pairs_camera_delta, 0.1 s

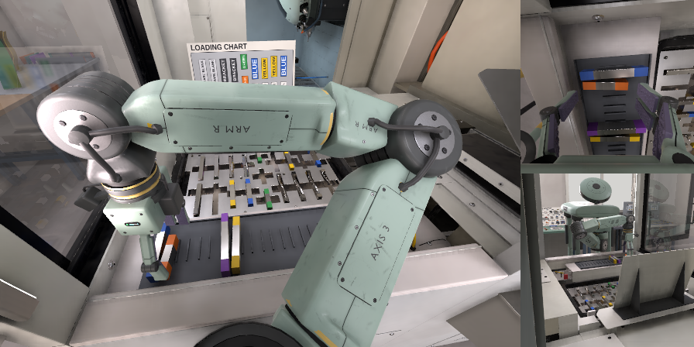R -162 126 371, 0 75 66, -6 -66 75, 93. Base. Head -8 41. Camera 542, 0 -75 -66

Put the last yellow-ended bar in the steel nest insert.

position x=+16 y=-15 z=-7 rotation rx=+0.1 ry=-0.3 rz=+0.3 grip=+27 | base forward=+0 left=+0 turn_left=+0.0
